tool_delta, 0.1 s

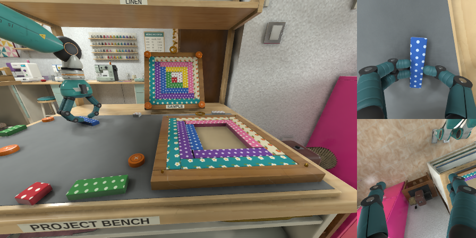R 458 -138 -34, 0 100 0, -95 0 30, 126, tips 0 -75 146, 12 74 147, -12 74 147. L -354 173 418, -2 100 -4, 38 4 92, 22, tips 0 21 129, 12 -18 130, -12 -18 130. Base. Head 18 22. Camera 196, 0 37 93, 100 0 0

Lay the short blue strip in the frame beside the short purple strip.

R500500500i500500500 L495499484500500499485t500497499i500503500m500502500 B500500500
